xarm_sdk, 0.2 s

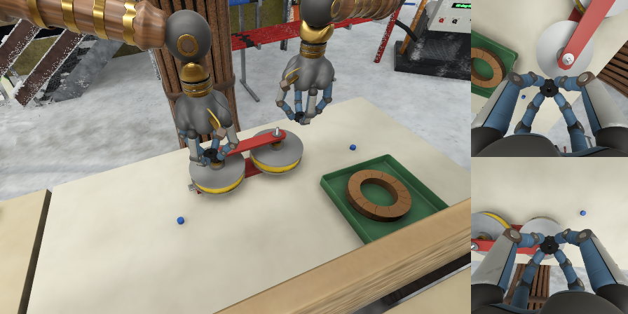R 594 -125 198, 1 0 -100, -65 -76 0, 35, tips 0 -28 178, 27 0 177, 1 27 178, -27 0 177. L 552 172 197, 0 0 -100, -32 -95 0, 34, tips 0 26 178, 27 0 178, 0 -27 178, -27 0 178. Base. Camera 1025 -192 627, -66 21 -73, 36 93 -6
right.set_servo_cartesian([593.8, -124.5, 197.8, -179.8, -0.5, -40.3])
right.set_gripper_position(152)
right.move_thumb(0.0, -27.5, 177.9)
right.move_index(27.2, 0.0, 177.5)
right.move_middle(0.5, 27.1, 177.8)
right.move_ring(-27.3, -0.2, 177.4)
left.set_servo_cartesian([552.0, 172.4, 196.9, -179.8, -0.1, -18.4])
left.set_gripper_position(149)
left.move_thumb(0.0, 26.3, 177.9)
left.move_index(27.0, 0.4, 177.8)
left.move_middle(0.5, -27.5, 177.6)
left.move_ring(-26.8, -0.3, 177.8)
base.move(0.0, 0.0, 0.0)

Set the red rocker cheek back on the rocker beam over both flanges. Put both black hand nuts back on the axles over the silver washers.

right.set_servo_cartesian([550.6, -109.1, 192.3, -180.1, -0.1, -34.4])
right.set_gripper_position(89)
right.move_thumb(0.0, -18.5, 173.8)
right.move_index(13.3, 0.8, 170.6)
right.move_middle(-0.2, 13.4, 171.0)
right.move_ring(-14.3, -0.9, 171.4)
left.set_servo_cartesian([538.4, 127.3, 191.9, -179.8, -0.1, -9.2])
left.set_gripper_position(86)
left.move_thumb(0.0, 17.8, 173.8)
left.move_index(13.7, 0.1, 171.4)
left.move_middle(0.2, -14.4, 171.7)
left.move_ring(-13.6, -0.2, 171.5)
base.move(0.1, 0.0, 0.0)
